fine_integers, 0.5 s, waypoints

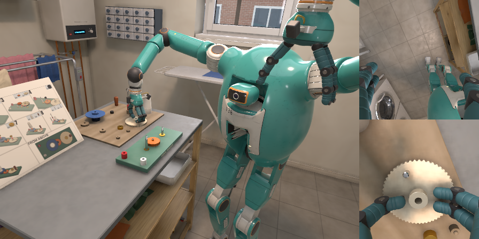R 349 -459 23, 1 0 -100, 2 100 0, 39, tips 0 -28 129, 12 28 131, -12 28 131. L 395 279 405, 0 0 -100, 0 -100 0, 126, tips 0 75 145, 12 -74 147, -12 -74 147. Base. Camera 899 482 540, -61 -67 -42, -76 65 5
34917,-45867,2304,316,31314,39,3867,0,-2812,12923,1152,2764,13063,-1152,2767,13081,39526,27911,40452,31385,4,33,12610,0,7514,14545,1151,-7407,14654,-1151,-7407,14654,0,0,0

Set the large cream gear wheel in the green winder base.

34917,-45867,2104,317,31303,35,1677,0,-1709,12922,1151,1523,13062,-1152,1527,13080,39586,27832,40475,31384,6,31,12610,0,7514,14545,1151,-7407,14654,-1152,-7407,14654,-97,-23,2
